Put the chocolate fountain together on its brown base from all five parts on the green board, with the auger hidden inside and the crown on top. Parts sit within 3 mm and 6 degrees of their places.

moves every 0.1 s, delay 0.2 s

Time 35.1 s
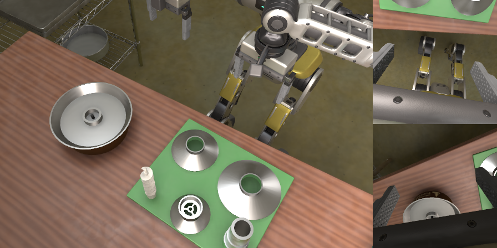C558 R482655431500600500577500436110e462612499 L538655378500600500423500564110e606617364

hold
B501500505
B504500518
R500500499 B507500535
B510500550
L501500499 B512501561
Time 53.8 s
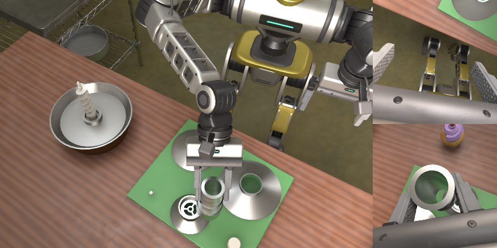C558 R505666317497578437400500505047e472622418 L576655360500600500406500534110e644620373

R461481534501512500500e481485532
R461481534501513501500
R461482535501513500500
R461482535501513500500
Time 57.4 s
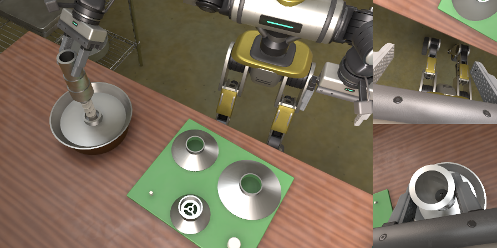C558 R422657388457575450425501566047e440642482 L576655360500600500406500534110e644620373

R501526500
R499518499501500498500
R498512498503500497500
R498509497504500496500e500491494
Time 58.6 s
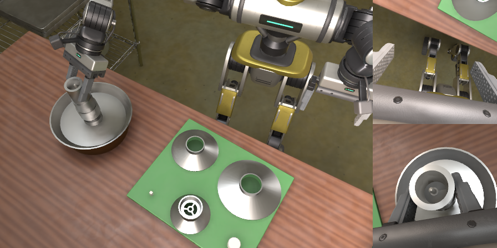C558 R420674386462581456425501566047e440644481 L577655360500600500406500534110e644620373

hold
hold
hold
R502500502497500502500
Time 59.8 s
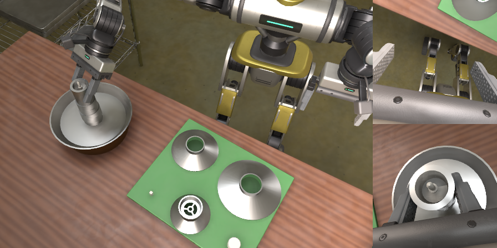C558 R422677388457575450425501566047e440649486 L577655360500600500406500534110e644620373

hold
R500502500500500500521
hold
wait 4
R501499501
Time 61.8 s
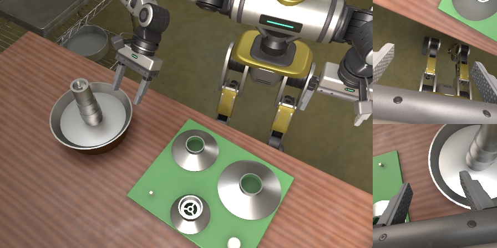C558 R459678384465577448417500556083e440638474 L577655360500600500406500534110e644620373

R546512472502488499500e509480457
R547512472502487499500e511484457
R547512473501487499500e513488458
R547512473500487499500e516491458
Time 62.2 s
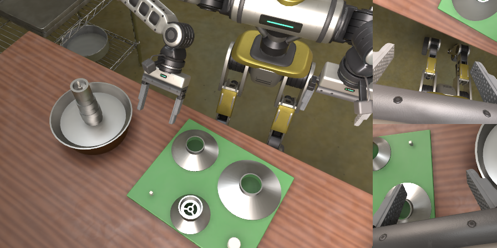C558 R482684371477580445407499538086e445629455 L576655360500600500406500534110e644620373

R547512473500487499500e518494459
R546512472500487499500e520497459
R546512472499487500500e522500460
R546512473499488500500e524502461
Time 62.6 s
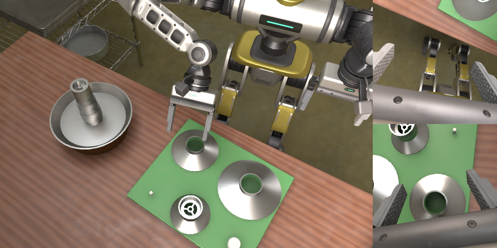C558 R500689361487580442402500522086e453626437 L577655360500600500406500534110e644620373

R546512473499489500500e526505462
R546512473498490500500e528507464
R546512473498492500500e531508466
R544512473499494500500e533509468
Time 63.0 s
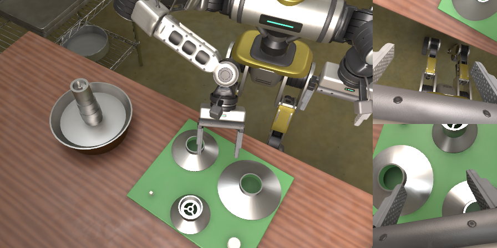C558 R521694350497580439400500505086e465627420 L576655360500600500406500534110e644620373

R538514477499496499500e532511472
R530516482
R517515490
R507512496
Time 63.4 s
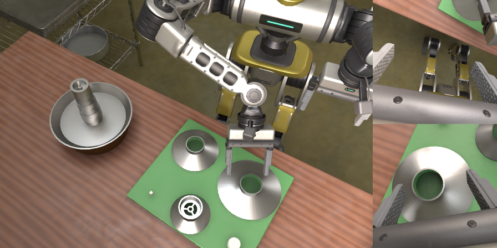C558 R538701340501579439400500499086e479632408 L577655360500600500406500534110e644620373

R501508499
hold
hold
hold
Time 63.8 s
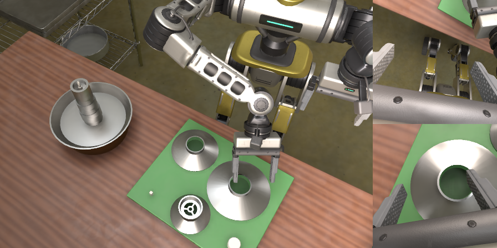C558 R540704339501579438400500499086e481635406 L576655360500600500406500534110e644620373

R495500500500499500500
R490500500500497500500
R486500500500495500500
R484500499500494500500
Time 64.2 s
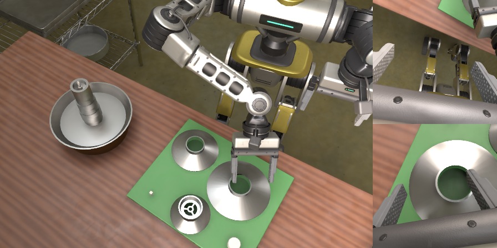C558 R537704339503579438400500496086e479635407 L577655360500600500406500534110e644620373

R487500499500496500500
R492500500500498500500
R496500500
hold
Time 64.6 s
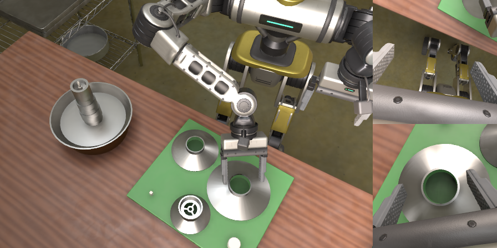C558 R532704339506579438400500491086e473635410 L576655360500600500406500534110e644620373

hold
hold
R501506500
R501513500
R500515500
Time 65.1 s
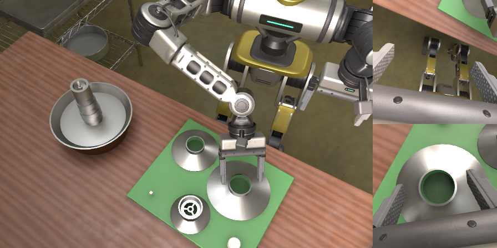C558 R532705339506579438400500491086e473636410 L577655360500600500406500534110e644620373

R500513500
R500510500e502503498
R500507500
R500504500
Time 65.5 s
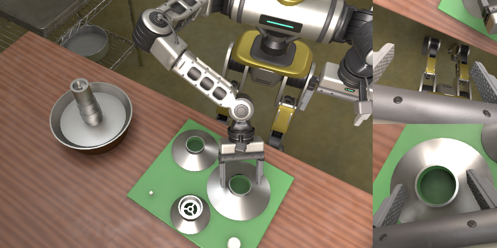C558 R532711339506579438400500491086e474639409 L576655360500600500406500534110e644620373

hold
R499500500
R499500500500500500466
hold
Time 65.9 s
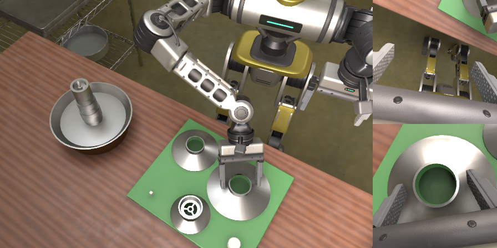C558 R532712339506579438400500491086e474639409 L576655360500600500406500534110e644620373

R500500500
hold
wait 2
R500490500
R498480501
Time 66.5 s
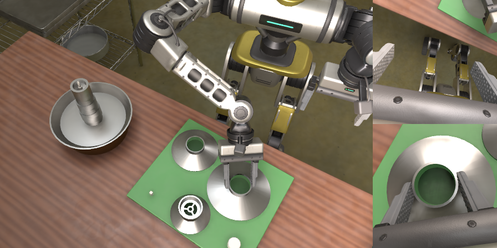C558 R532712339506579438400500491061e474639409 L576655360500600500406500534110e644620373

R488471506
R477467512
R466467517501502500500e475479530
R460470520501504500500e474480535
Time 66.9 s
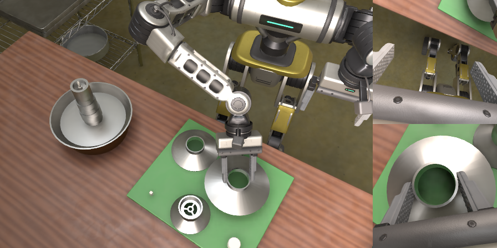C558 R527701341506579438400500491061e468633415 L577655360500600500406500534110e644620374

R457473521501506500500e474485538
R456473522501506500500e475491539
R455473522501507501500e477493540
R455473521501508501500e480495540
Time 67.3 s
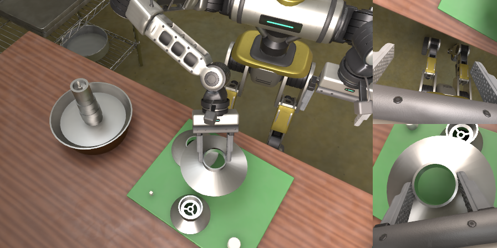C558 R509688350502579439400501498061e456627431 L577655360500600500406500534110e644620373

R456473521501508500500e482498540
R456473522500508500500e485500540
R456473522500508500500e487502539
R456473522500508501500
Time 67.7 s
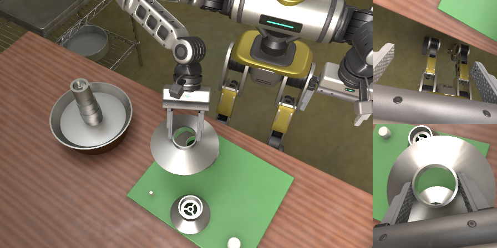C558 R489676359495580440400501510061e448625449 L576655360500600500406500534110e644620373

R455472521500509501500
R455473521500509500500
R456473521500508500500
R455474522500507501500
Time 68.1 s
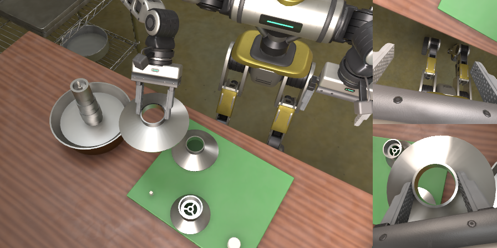C558 R470664368487580441402500522061e443629464 L577655360500600500406500534110e644620373

R454476523499507501500e498509525
R453479523499507500500
R453483523499506500500
R453487523500505501500
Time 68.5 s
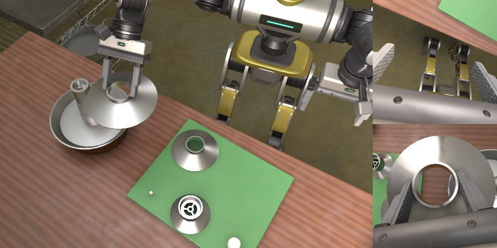C558 R447653379480579442406501533061e441634475 L577655360500600500406500534110e644620373

R456492522500504501500
R460497520
R469507515
R479517511
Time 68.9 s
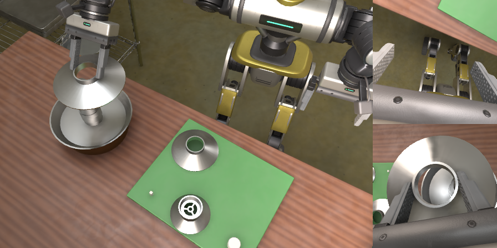C558 R428651387477579442407500537061e440641482 L576655360500600500406500534110e644620373

R489521506
R496520502
R499515500
R500510500
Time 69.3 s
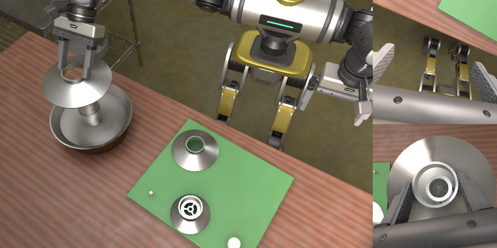C558 R424658390477579443407500537061e440647486 L576655360500600500406500534110e644620374

hold
R501501500
hold
hold
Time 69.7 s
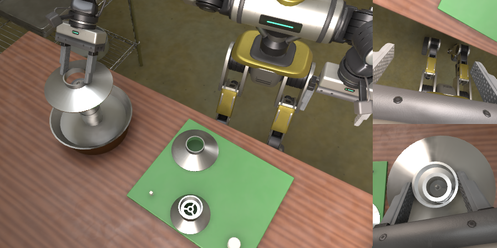C558 R424661390477579443407500537061e440648487 L576655360500600500406500534110e644620373

hold
R500507500
R500515499
R500524499
R500528500
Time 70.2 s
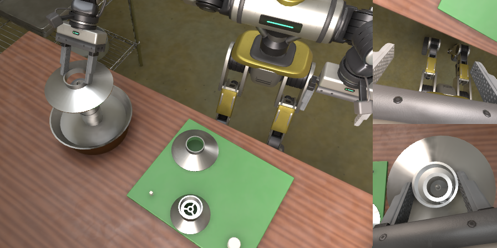C558 R424663389477579443407500537061e440649487 L577655360500600500406500534110e644620373

R500527501
R501523501
R501518500
R500512500
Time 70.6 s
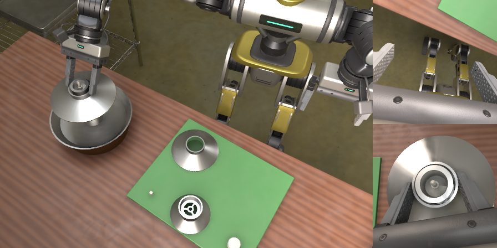C558 R424674389477579443407500537061e440653490 L576655360500600500406500534110e644620373

R500508500
R500507500
R500506500
R500505500
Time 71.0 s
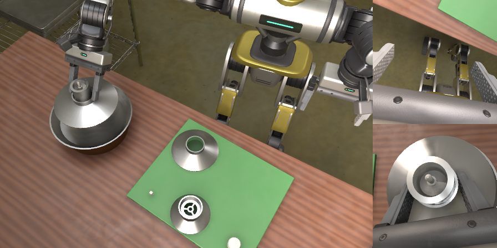C558 R424680389477579443407500537061e441654491 L576655360500600500406500534110e644620373

hold
hold
hold
R500505500
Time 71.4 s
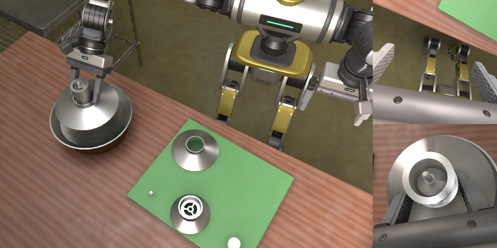C558 R424682389477579443407500537061e441654491 L576655360500600500406500534110e644620373

R500512500
R500516500
R500515500
R500512501
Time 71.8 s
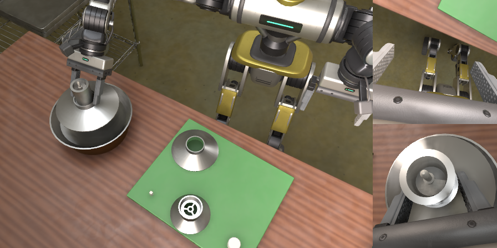C558 R424685389477579443407500537061e441655492 L576655360500600500406500534110e644620373

R500509501
R500506500
R500504500
R500502500
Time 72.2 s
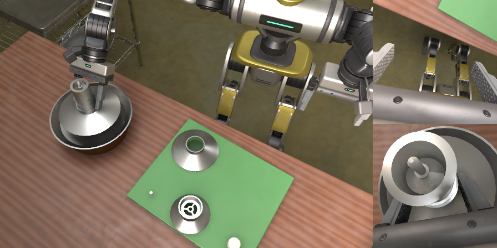C558 R424690389477579443407500537061e441656492 L576655360500600500406500534110e644620373

hold
hold
R500502500500500500521
hold
hold
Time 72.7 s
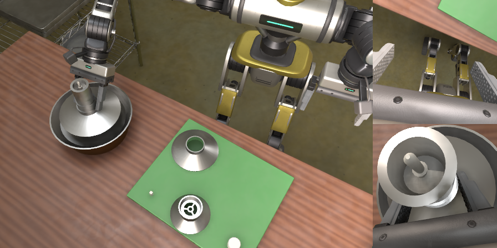C558 R424690389477578442407500537067e441656492 L577655360500600500406500534110e644620373

hold
R502497504
R504494510
R508490518
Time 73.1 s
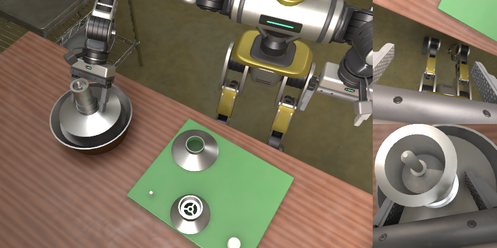C558 R424691389477578442407500537082e441657493 L577655360500600500406500534110e644620373

R513486526
R519487524e509517517
R526492512501499500500e504511507
R533499498
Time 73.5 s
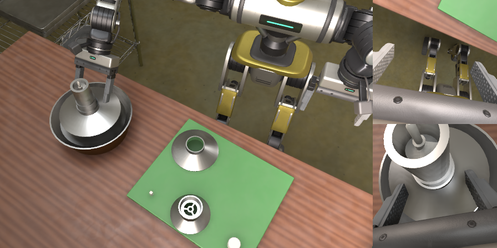C558 R428686398477578442407500537082e444663500 L576655360500600500406500534110e644620373

R540506486501498499500
R544510479501497499497
R545510477501497499500
R545510477501497499500
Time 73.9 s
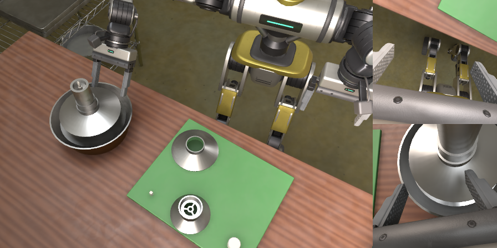C558 R444686397478579443406500535081e442659496 L577655360500600500406500534110e644620373

R545510478501497500500
R545510478502497500500
R546510478501497499500e498468452
R545510477501497499500
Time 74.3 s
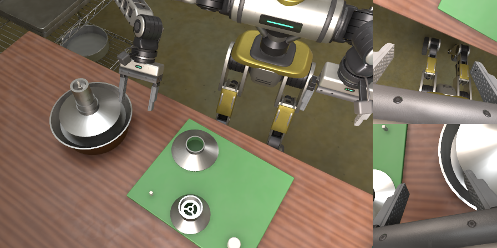C558 R463691387481580444405499531079e439647479 L576655360500600500406500534110e644620373

R545509478501497499500
R545510478501497499500
R544510478e516485444
R540511479500498499500e519489449
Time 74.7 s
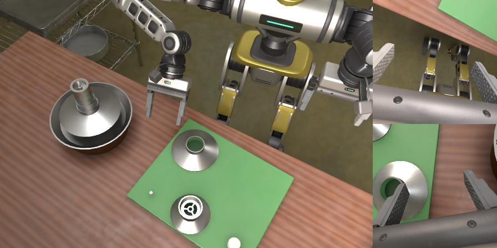C558 R484695378484582444404500527079e442636455 L576655360500600500406500534110e644620373

R533514483e518496458
R522515489
R511513495500500500500
R503509499
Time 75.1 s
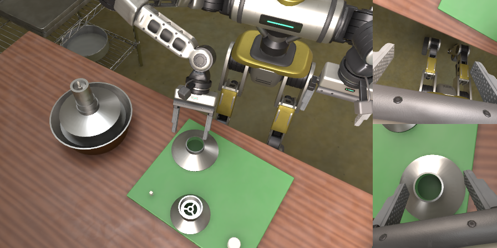C558 R500701370486582445403500525079e450633436 L577655360500600500406500534110e644620373

R500504500
R500501500
hold
hold
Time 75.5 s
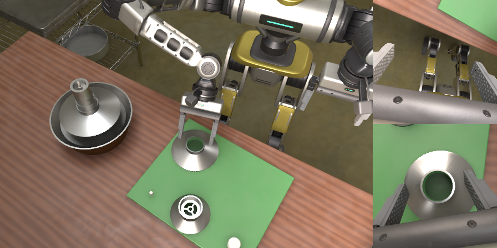C558 R501704370486582445403500525079e451634434 L576655360500600500406500534110e644620373

R500507500
R500513500
R500515500
R500513501
R500510500
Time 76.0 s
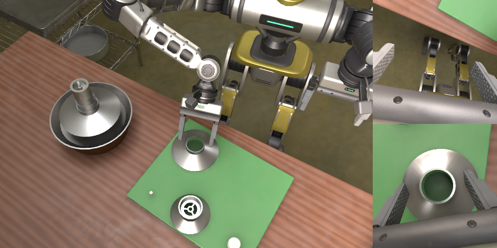C558 R501708370486582445403500525079e451637433 L576655360500600500406500534110e644620373

R500508500
hold
hold
hold
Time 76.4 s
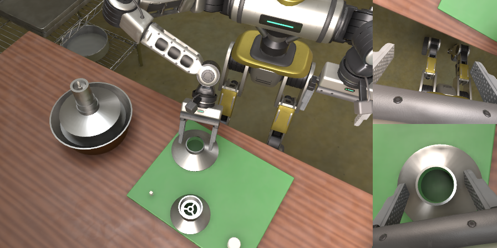C558 R501712370486582445403500525079e451639432 L577655360500600500406500534110e644620373

R500500500500500500467
hold
hold
hold
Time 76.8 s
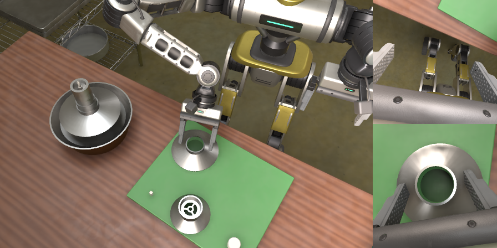C558 R501712370486582445403500525054e451639432 L577655360500600500406500534110e644620373

hold
R500500500500500500491
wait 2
R500491500e500492503
R498481500e500487507
R492471502e496484517
R483464505500501500500e492484527
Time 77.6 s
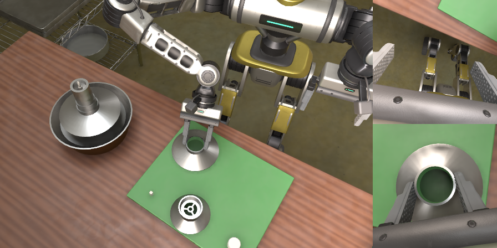C558 R501709370486582445403500525054e451637433 L576655360500600500406500534110e644620373

R473462508500503500500e490487535
R467462509500505500500
R464463510501507500500
R463463510501508500500
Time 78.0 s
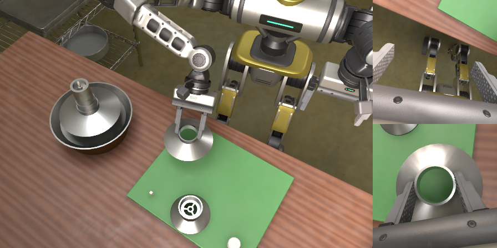C558 R492694372484582445404500528054e446631448 L576655360500600500406500534110e644620373

R463463510500508500500
R463463510500508500500
R463464510500508500500e498499525
R463464510500508501500e499498522
